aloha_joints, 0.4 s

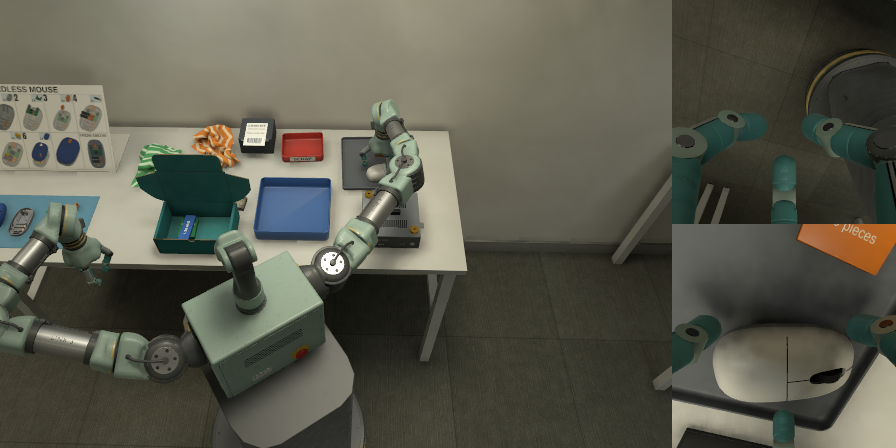R joints 107 72 -118 56 -110 101 -95, 437 -667 38, 0 0 -100, -69 -72 0, 96, tips 0 -56 146, 49 28 146, -49 28 147. L joints 123 55 -108 112 -106 112 -57, 428 290 173, 0 0 -100, 25 -97 0, 29, tips 0 23 146, 20 -11 147, -20 -11 147. Torso joints 249. Base. Camera -576 140 1413, 51 -31 -80, -53 -85 -1
[2.149, 0.961, -1.894, 1.961, -1.853, 1.953, -1.001, 0.21, 0.000, 0.023, 0.146, 0.020, -0.011, 0.147, -0.020, -0.011, 0.147, 1.868, 1.248, -2.053, 0.973, -1.922, 1.756, -1.654, 0.67, 0.000, -0.056, 0.146, 0.049, 0.028, 0.146, -0.049, 0.028, 0.147, 0.249, 0.000, 0.000, 0.000]

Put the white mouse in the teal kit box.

[2.149, 0.961, -1.894, 1.961, -1.854, 1.953, -1.001, 0.21, 0.000, 0.023, 0.147, 0.020, -0.011, 0.147, -0.020, -0.011, 0.147, 1.810, 1.247, -2.037, 0.969, -1.888, 1.700, -1.636, 0.68, 0.000, -0.056, 0.146, 0.049, 0.028, 0.146, -0.049, 0.028, 0.147, 0.249, 0.000, 0.000, 0.000]
